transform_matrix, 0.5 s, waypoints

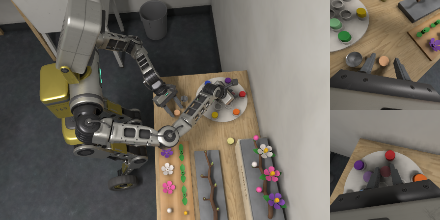R 678 -54 839, 61 24 -75, 36 -93 0, 29. L 395 -80 837, 40 -53 -75, -80 -60 0, 52. Base. Camera 327 -695 2066, 1 46 -89, 98 -18 -8
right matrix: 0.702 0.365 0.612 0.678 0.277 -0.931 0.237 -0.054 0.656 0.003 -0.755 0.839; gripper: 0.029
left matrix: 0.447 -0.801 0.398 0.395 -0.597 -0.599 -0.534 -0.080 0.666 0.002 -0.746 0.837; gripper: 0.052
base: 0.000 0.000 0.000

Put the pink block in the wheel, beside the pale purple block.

right matrix: 0.702 0.365 0.611 0.678 0.277 -0.931 0.237 -0.054 0.656 0.003 -0.755 0.835; gripper: 0.024
left matrix: 0.447 -0.801 0.398 0.394 -0.597 -0.599 -0.534 -0.080 0.666 0.001 -0.746 0.827
